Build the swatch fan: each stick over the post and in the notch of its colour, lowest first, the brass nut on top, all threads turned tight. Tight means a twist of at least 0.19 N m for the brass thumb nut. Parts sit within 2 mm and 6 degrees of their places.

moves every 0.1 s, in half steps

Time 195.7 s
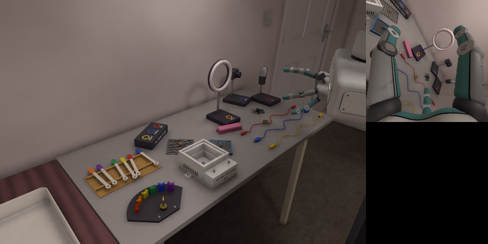C527 R606588498421532553554495584158t500410647i585472647m553573647r447573647l415472647e661467473

R498500499
B504500500
B516499500
B529499500
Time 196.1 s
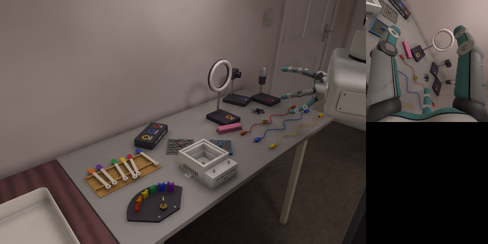C527 R603588499421532553554495584158t500410647i585472647m553573647r447573647l415472647e659467474

R490500503 B538498501
B539498501
B533498501
B521499500
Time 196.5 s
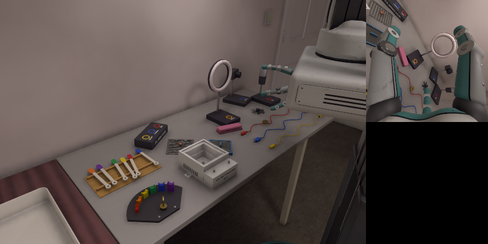C527 R589588507421533552554495584158t500410647i585472647m553573647r447573647l415472647e644467482

hold
hold
hold
hold
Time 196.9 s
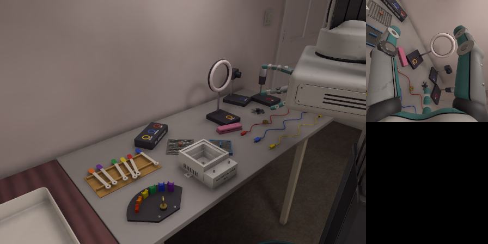C527 R589588507421532553554495584158t500410647i585472647m553573647r447573647l415472647e643467483

hold
hold
hold
hold
hold
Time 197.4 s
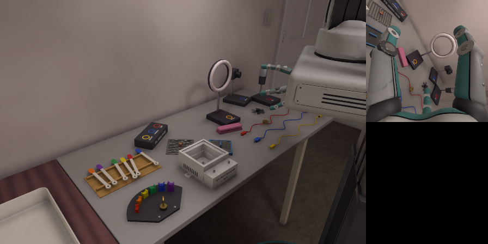C527 R588588508421532553554495584158t500410647i585472647m553573647r447573647l415472647e643467483

Ri503499499l497499499
Ri512496494l488496494
Ri519494489l481494489
Ri516495491l484495491
Ri513496491l487496491
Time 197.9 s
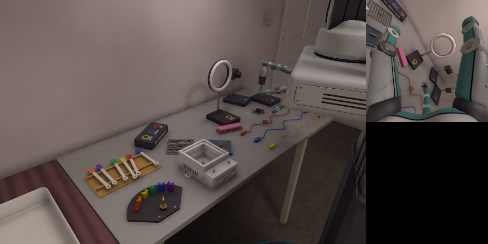C527 R588588508421532553554495584158t500410647i598468640m553573647r447573647l402468640e643467483

Ri512496491l488496491
Ri505498495l495498495
Ri507498493l493498493
Rt500501500i505499496m499499500r501499500l495499496
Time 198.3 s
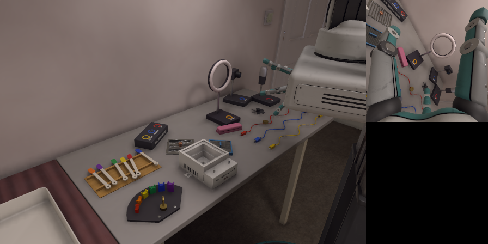C527 R588588508421532553554495584158t500410647i608465633m553573647r447573647l392465633e643467483

R492498499500496500500t500504500m497496500r503496500
R483498500500490500500t500508500m496494500r504494500
R468496501500480500500t500510500m494492500r506492500
R453496501503472499500t500510500m494492500r506492500
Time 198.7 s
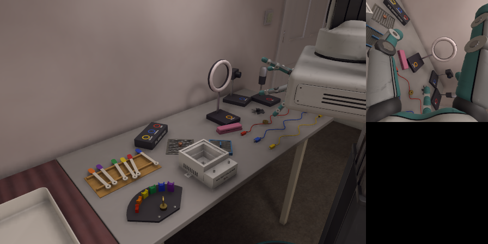C527 R584588508417532546547495588148t500418647i613464629m548566647r452566647l387464629e640466485

R444496497503466499500t500508500m494491500r506491500
R440496496501464498500t500507500m494491500r506491500
R443494495501462496500t500505500m494491500r506491500
R444494491501462496500t500506500m493491500r507491500
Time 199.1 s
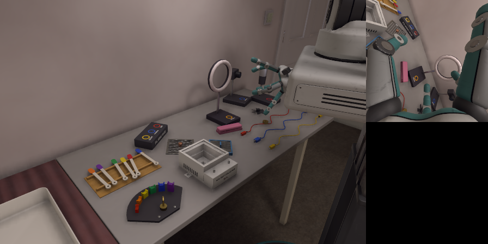C527 R572587506408533523522494597124t500428647i613464629m541556647r459556647l387464629e628465489

R445496489501464496500t500506500m493491500r507491500
R445498489499464496500t500507500m493491500r507491500
R447496488500462494500t500508500m493491500r507491500
R448496486503462492500t500509500m493491500r507491500
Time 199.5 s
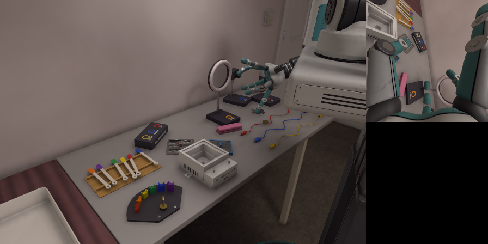C527 R560587503407537496493493600102t500436647i613464629m533545647r467545647l387464629e615463492

R450498485503464492500t500509500m493491500r507491500
R451498483503464492500t500508500m493490500r507490500
R451496483503464492500t500508500m493490500r507490500
R453496483503464491500t500509500m493490500r507490500
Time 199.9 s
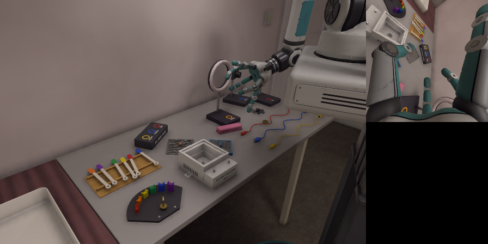C527 R549586499414542472466492594077t500446647i613464629m525535647r475535647l387464629e603461492

R453498482506464489500t500511500m493490500r507490500
R453498482506466489500t500511500m493490500r507490500
R455496482506466489500t500512499m493490499r507490499
R455496482508466490500t500511499m493490499r507490499
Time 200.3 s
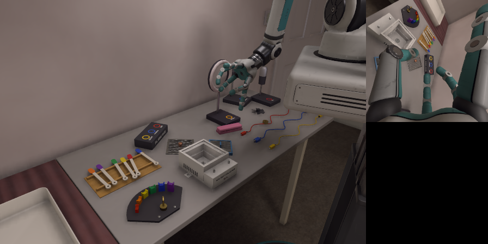C527 R539586495428551452441493581050t500459647i613464629m517523647r483523647l387464629e590459490

R453496482508466488500t500512500m496495500
R453494482508466488500t500511500m497496500
R453494482510466489500t500511500m497496500r503496500
R453494483512466489500t500511500
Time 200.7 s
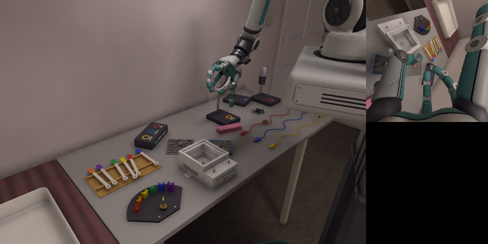C527 R529586491447560440422494562030t500473647i613464629m512517647r488516646l387464629e578458485

R451492483515468488500t500501499m499498499r501499499
R451490483515468488500t500504498i498500502m496495498r504495498l502500502
R449490482514468490500t500502500i500499500m500499500r500499500l500499500
R447488481516468491500r500500501
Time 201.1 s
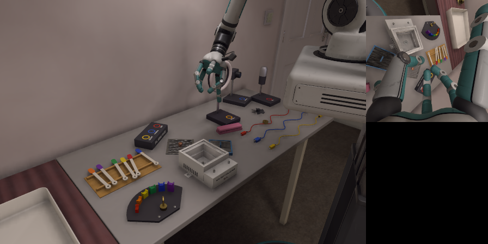C527 R518585488469570436409496540019t500479645i612464630m509513646r491513645l388464630e567456479

R443486480518470491500t500502501
R441484479520470492500t500501499m499499499r501499499
R440482479522470493500t500506497i498501502m496495497r504495497l502501502
R438480478522470493500t500502500i500501500m500501500r500501500l500501500
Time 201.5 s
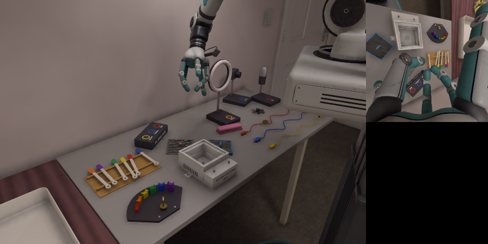C527 R506582483488581442401498517017t500482645i612463629m509513645r491512645l387463629e557454470

R433478474521472495500
R432476472523472495500i501500499l499500499
R429472467524472498500
R426468463525472500500
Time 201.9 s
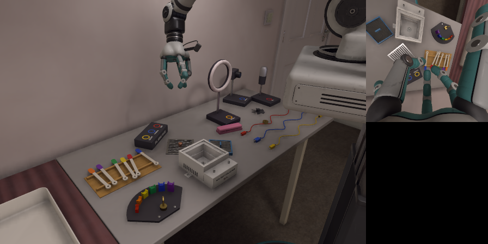C527 R491577478503590456400500495019t500482646i612464629m510514646r490514646l387464629e549452459

R423466460525474502500
R422462456525474502500
R422460449526474505500
R422456445525476507500
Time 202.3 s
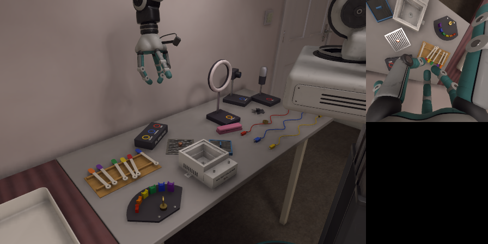C527 R473570468508597476403502475019t500482646i613464629m510514646r490514646l387464629e543450447

R425454442525478509500
R428454441522478510500
R437456444519480511500
R448460450516484510500
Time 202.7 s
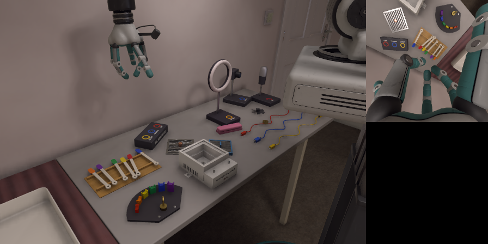C527 R457560456504600494409501459019t500482646i613464629m510514646r490514646l387464629e541449436

R465470462510490508500
R481482476507494505500
R493490491503496503500
hold
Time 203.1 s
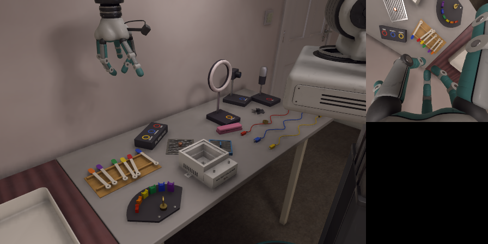C527 R451556450500600500411500454019t500482646i613464629m510514646r490514646l387464629e540448431

hold
hold
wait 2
R506496502
hold
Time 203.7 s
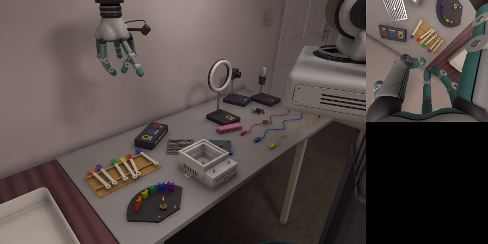C527 R451556450500600500411500454019t500482646i613464629m510514646r490514646l387464629e541448431

hold
hold
hold
R504504501e498510499
R504514501e498518499
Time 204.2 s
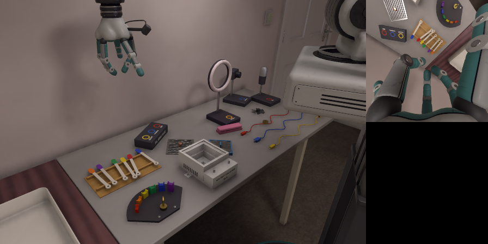C527 R451556450500600500411500454019t500482646i613464629m510514646r490514646l387464629e541448431

R504524501e498528499
R502532501e498536499
R504540501e496542499
R504546501e496544501
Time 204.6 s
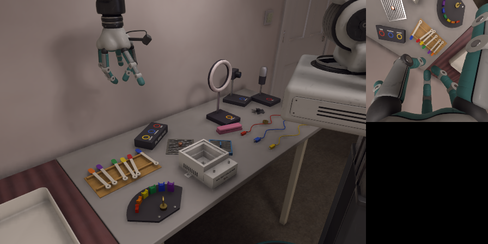C527 R451564450500600500411500454019t500482646i613464629m510514646r490514646l387464629e541455431

R504546501e496544501
R502540501e498542499
R503536499e498542499
R504536499e498542499
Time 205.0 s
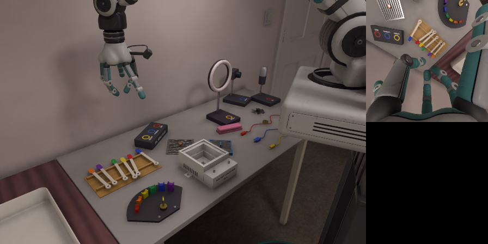C527 R451574450500600500411500454019t500482646i613464629m510514646r490514646l387464629e540465431

R504538501e498542499
R504540501e497544501
R504542501e497546501
R504538501e498544499
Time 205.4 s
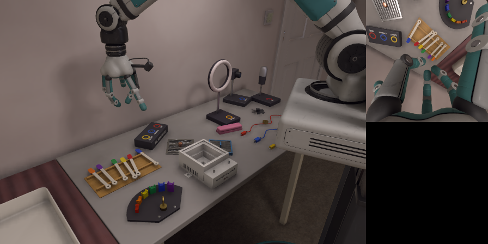C527 R451583450500600500411500454019t500482646i613464629m510514646r490514646l387464629e540474431

R502538501e498544499
R502540501e497544501
R502540501e498544499
R504538501e498544499
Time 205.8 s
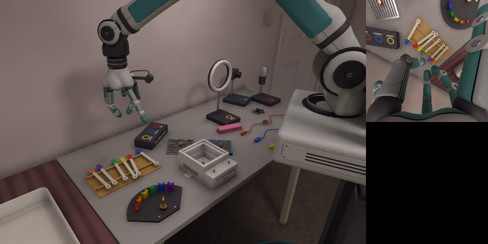C527 R451591450500600500411500454019t500482646i613464629m510514646r490514646l387464629e540483431

R504540501e498544499
R504540501e498544499
R502542501e498544499
R502540501e498544499
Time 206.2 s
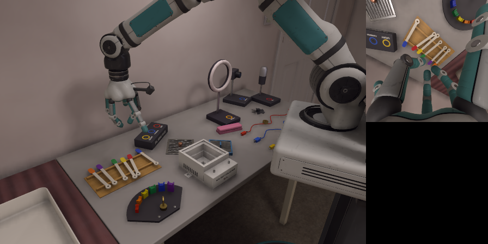C527 R451602450500600500411500454019t500482646i613464629m510514646r490514646l387464629e540492432

R502538501e498544499
R504538501e498544499
R504538501e498544499
R502540501e498544499
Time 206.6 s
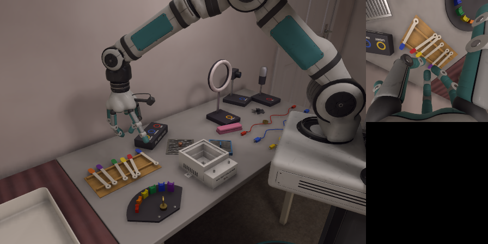C527 R451611450500600500411500454019t500482646i613464629m510514646r490514646l387464629e540502432

R502536501e498542499
R502528501e501538498
R502518501e503530499
R504510501e500518500
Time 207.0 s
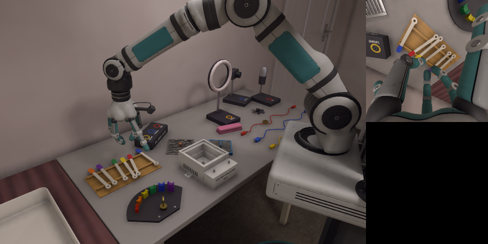C527 R451618450500600500411500454019t500482646i613464629m510514646r490514646l387464629e541510431

hold
hold
hold
hold
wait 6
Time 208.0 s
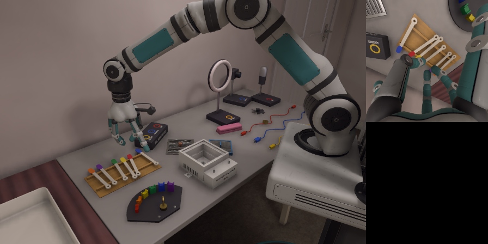C527 R451618450500600500411500454019t500482646i613464629m510514646r490514646l387464629e541510431

R504508501
R505522504
R507544509500502500500
R511560512
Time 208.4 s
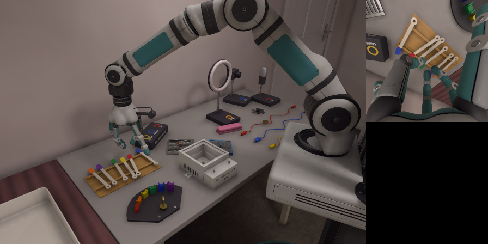C527 R452624451500600500411500454019t500482646i613464629m510514646r490514646l387464629e539512432

R512570515500502500500
R510566514500504500500
R509548512
R506528506
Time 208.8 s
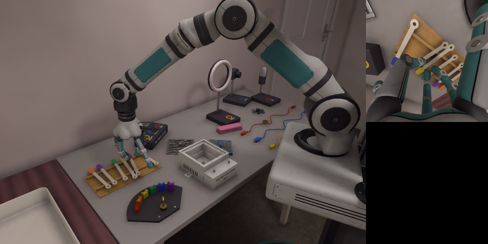C527 R453637454501600500410501456019t500482646i613464629m510514646r490514646l387464629e535517434

R506512502
hold
R502498501
hold
hold
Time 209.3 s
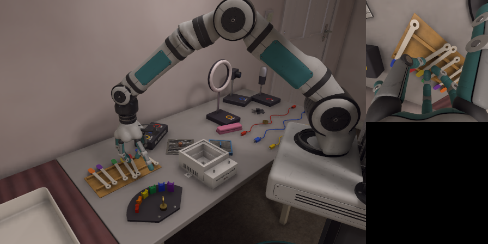C527 R454639454500600500410500456019t500482646i613464629m510514646r490514646l387464629e535517435

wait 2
R502506505
R504514508501500503500
R505520510
R506522508499500502500
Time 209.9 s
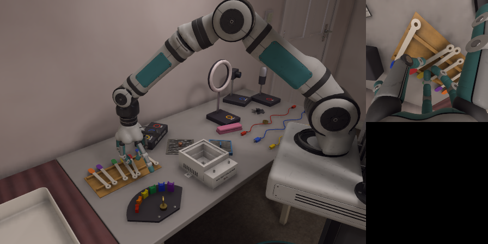C527 R454642455500600501410500456019t500482646i613464629m510514646r490514646l387464629e534519435

R502520505
R503514503
R506504502
R508500503
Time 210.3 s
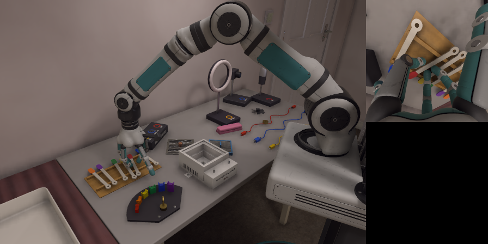C527 R454646456499600500410499456019t500482646i613464629m510514646r490514646l387464629e533520436

R509498505
R513498507
R511496506
R509498503
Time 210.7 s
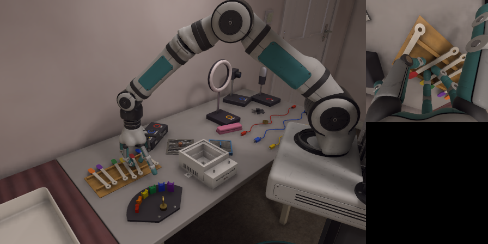C527 R456646457499600500410499456019t500482646i613464629m510514646r490514646l387464629e534519437

hold
R503498497
R501496492504500501500
R502496488507500505500
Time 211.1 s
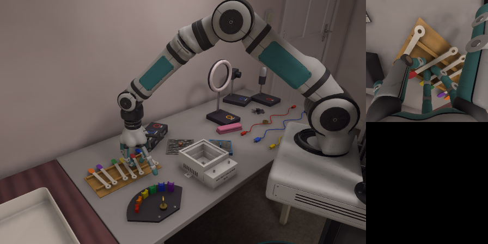C527 R457646456499600501410499456019t500482646i613464629m510514646r490514646l387464629e534518436

R502496488509500505500
R501496490508500503500
R502498494504500501500
hold
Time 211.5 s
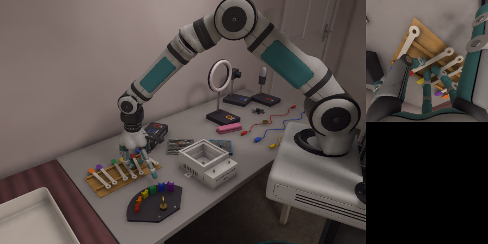C527 R456645454496600506410499456019t500482646i613464629m510514646r490514646l387464629e535517433

hold
hold
hold
R504502501
R506506502t500501500m500499500r500499500
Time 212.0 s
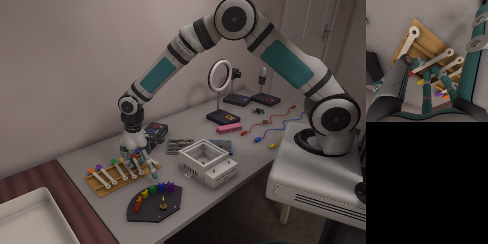C527 R457646454496600506410499456019t500482646i613464629m510514646r490514646l387464629e535517434

R504508501t500504500m498497500r502496500
R504506501
R502504501t500504500m497497500r503496500
R502500501t500501500m499500500r501500500
